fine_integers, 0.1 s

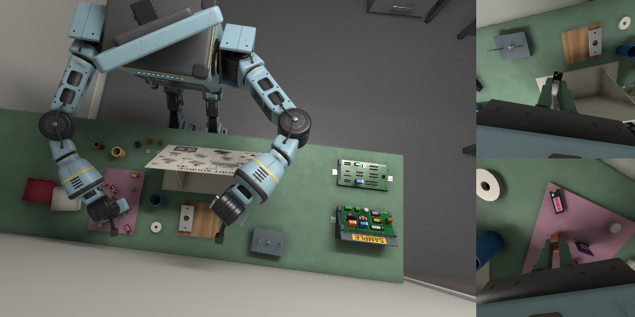R 610 -134 37, 0 0 -100, 61 -79 0, 13. L 555 306 274, 0 -1 -100, -37 -93 1, 14. Base. Camera 602 343 1302, -22 -4 -97, -16 99 0
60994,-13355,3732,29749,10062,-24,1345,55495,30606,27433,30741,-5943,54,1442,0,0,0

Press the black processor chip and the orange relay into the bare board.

60995,-13354,4678,29751,10059,-18,44,55447,30598,27430,30949,-4752,59,44,-3,-4,-1
